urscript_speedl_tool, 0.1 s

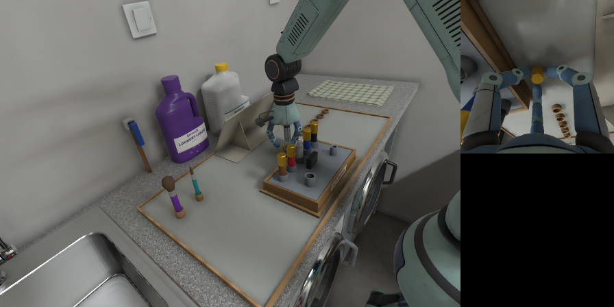R 118 431 667, 0 100 -1, 3 1 100, 35, tips 0 -24 146, 23 13 146, -22 13 146. Base. Camera 475, -8 55 83, 99 15 0

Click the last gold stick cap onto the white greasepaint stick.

speedl(in_tool([0.001, 0.001, 0.040, 0.00, 0.00, 0.00]), a=5)
rq_move(206)
set_thumb([0.000, 0.016, -0.003])
set_index([-0.015, -0.006, -0.004])
set_middle([0.014, -0.007, 0.000])
set_base([0.000, 0.000, 0.00])
